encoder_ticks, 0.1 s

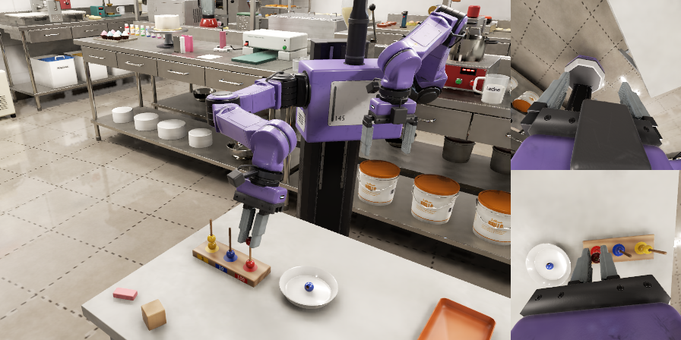R joints 91 50 94 68 -77 -104 -89, 655 -427 95, 24 -26 -93, -65 -76 5, 19. L joints 144 -10 45 71 8 -91 75, 482 -66 210, 0 0 -100, 0 -100 0, 94. Torso joints 639. Camera 1368 -522 595, -89 13 -43, 14 99 1
3086,2616,3118,2825,1167,861,1037,19,3688,1929,2561,2860,2143,1012,2897,94,639

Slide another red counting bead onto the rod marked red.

3060,2619,3101,2829,1141,913,1026,13,3688,1929,2561,2859,2143,1012,2897,94,639
